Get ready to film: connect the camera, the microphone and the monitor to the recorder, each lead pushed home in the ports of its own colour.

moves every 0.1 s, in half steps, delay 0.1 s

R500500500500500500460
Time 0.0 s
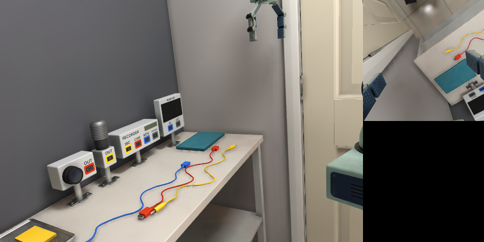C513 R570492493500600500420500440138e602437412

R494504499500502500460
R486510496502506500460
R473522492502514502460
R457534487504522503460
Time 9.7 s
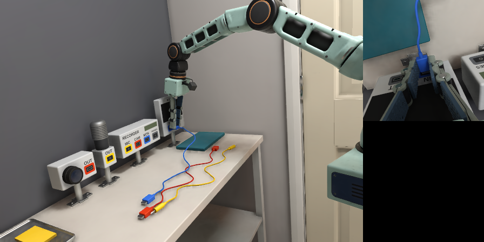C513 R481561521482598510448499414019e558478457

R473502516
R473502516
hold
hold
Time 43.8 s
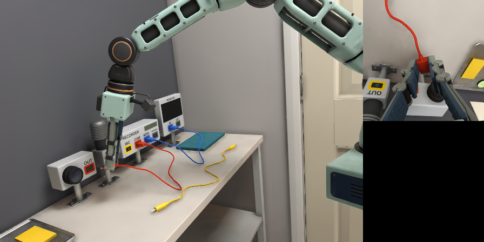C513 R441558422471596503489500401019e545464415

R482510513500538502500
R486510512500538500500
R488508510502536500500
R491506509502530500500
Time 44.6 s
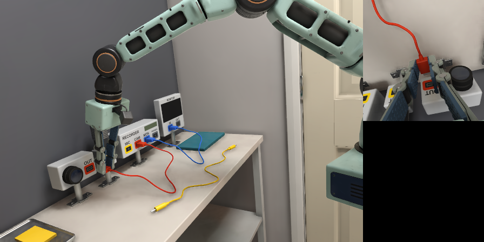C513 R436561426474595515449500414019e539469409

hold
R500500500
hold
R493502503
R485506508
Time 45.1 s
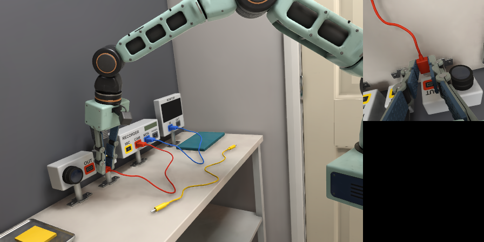C513 R436561426474595515448500414019e538470409

R478506513
R475504516
R477502515
R480500511
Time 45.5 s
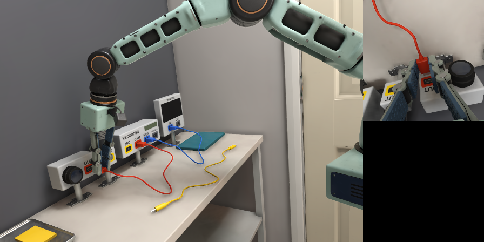C513 R431562429474595515448500414019e534476410

R485498508
R489500506
R491500505
R491500505
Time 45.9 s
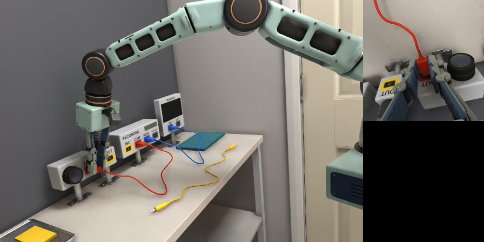C513 R428562430474595515448500414019e532479411

R487500508
R482500511
R480500513
R475502516
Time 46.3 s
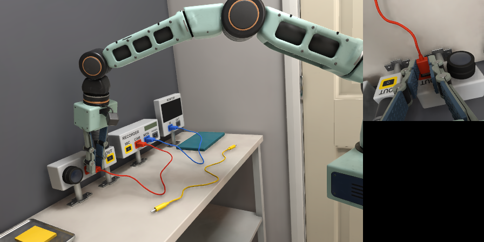C513 R427562431476596515448500414019e530483412

R469502517
R464502521
hold
hold
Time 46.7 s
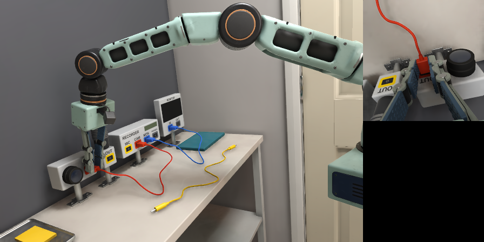C513 R426562432478596514448500415019e528487412

hold
R484502510
R495502503
R500502502
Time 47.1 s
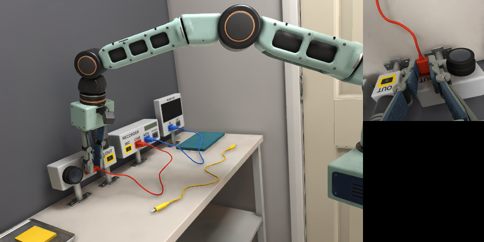C513 R426562432476596515448500415019e530483412

R502502500
R502500500
hold
hold
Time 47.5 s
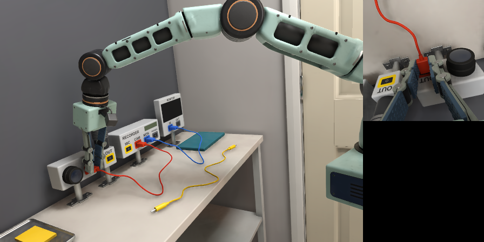C513 R426562432474595515448500415019e531481412

R502500500500500498511
hold
hold
R500500498
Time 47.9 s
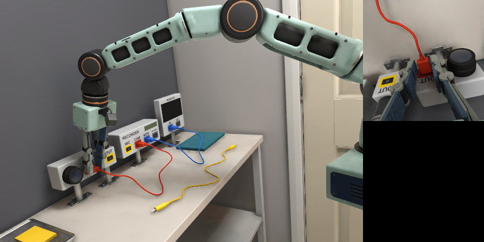C513 R427562432475596515448500415031e531482412

R500498498
R503494496
R507486495
R511480492
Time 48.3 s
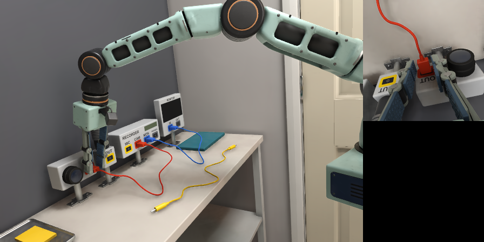C513 R427561431475596515448500415031e532480411

R518474489500496500500
R527470484500488500500
R538472478498478500500
R549478471498470498500
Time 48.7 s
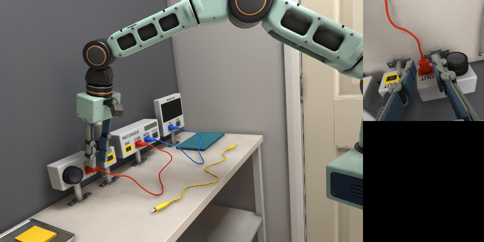C513 R433555427473595513456500410031e538471411

R556490468499464496500
R560502467499462496500
R562514467499462496500
R564520467499462496500
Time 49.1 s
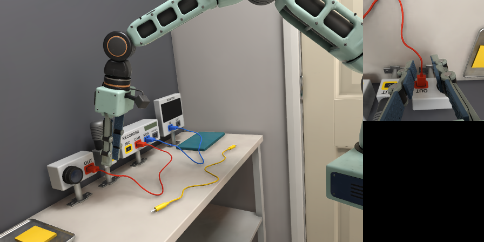C513 R446555420473596505482500402031e549460413

R562524469499462496500
R560528469499462496500
R557528471501462496500
R553528474501462496500
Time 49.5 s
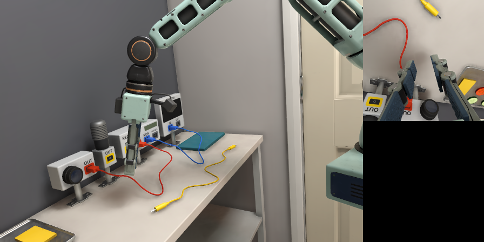C513 R459560414474597497511500401031e556454416

R546528477501462494500
R542530478499462494500
R533526481499462496500
R528524486501464496500
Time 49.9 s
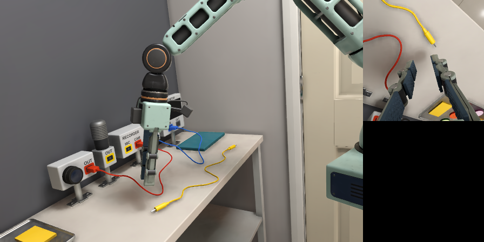C513 R468566409479597491539500408031e559453420

R524522490503464496500
R518518491500468498500
R515514494500476498500
R511510496500484498500
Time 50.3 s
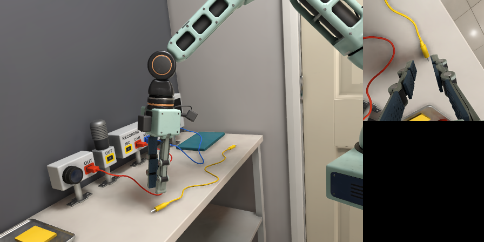C513 R472570407483598487560500420031e559454423

R505506497500490498500
R502502498
hold
hold
R498508500
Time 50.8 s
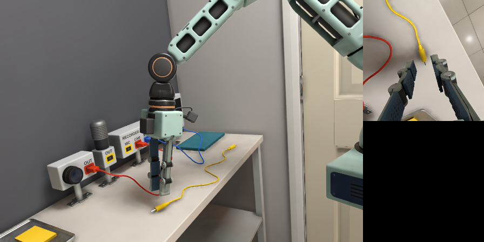C513 R473571406484598487563500422031e558455424

R498520500
R498532500
R498538500500502502500
R498536500
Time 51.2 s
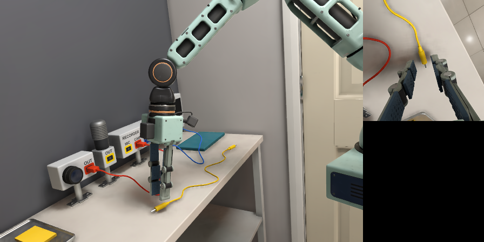C513 R473576406484598487563500422031e555457425

R500528500
R500518500
R500512500
R500506500
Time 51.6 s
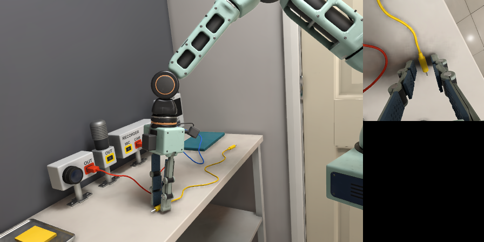C513 R473581406483598487562500422031e553459425

R500504500500500500490
R500504500500500500469
hold
hold
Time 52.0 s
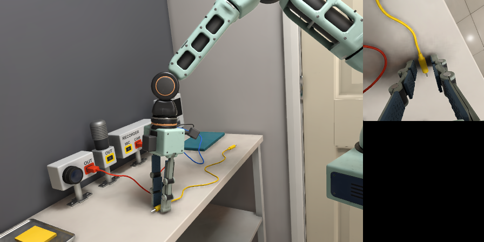C513 R473582406483598486562500422019e553459425

hold
hold
hold
hold
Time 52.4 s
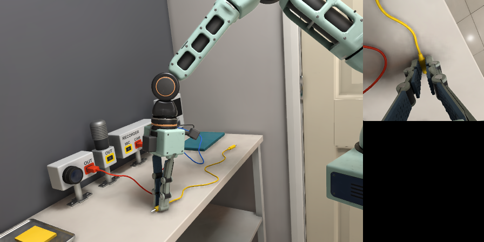C513 R473582406483598486562500422010e553459425

hold
hold
R500496502
R500488502
R497474504500502500500
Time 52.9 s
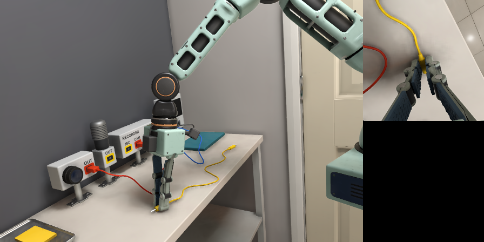C513 R473581407483598486562500422010e554459425

R495464505500506500500
R494454509500516500500
R494444511500526500500
R494434513500532500500
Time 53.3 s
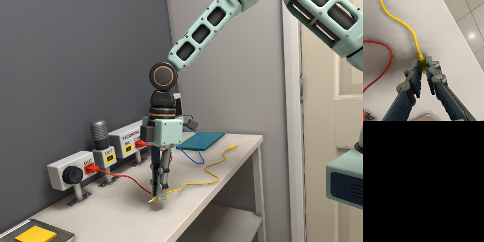C513 R472573408482598488555500417010e558454423

R492426515500534500500
R488426522500536500500
R483430530500536500500
R477444543500536500500
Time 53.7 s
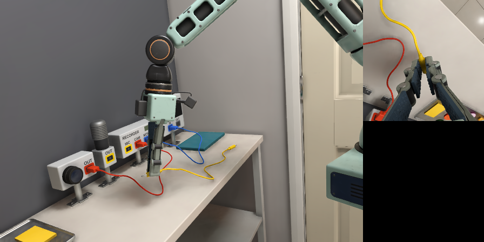C513 R470557412479598493532500405010e564450418

R469460556500536500500
R465482565500534500500
R461498569500536500500
R458512562500536500500
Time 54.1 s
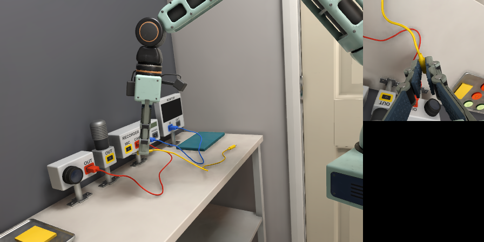C513 R463550425479598498506499400010e560453419

R457522556502536500500
R460528548502536502500
R463528541502536502500
R469526532502536502500
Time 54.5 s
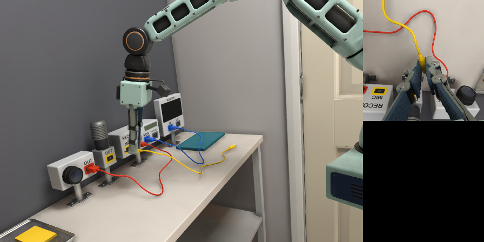C513 R454555436479598504479499402010e550460421

R472526524502534502500
R479522519502532502500
R483518516500528502500
R488512510500520500500
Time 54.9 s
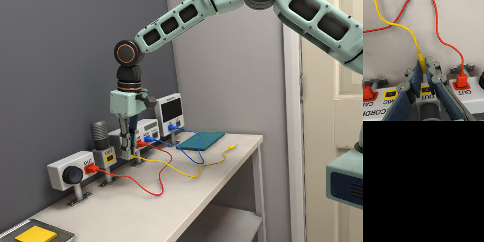C513 R449560441481598510455500411010e544465419

R491508505500510500500
hold
R500500502500502500500
hold
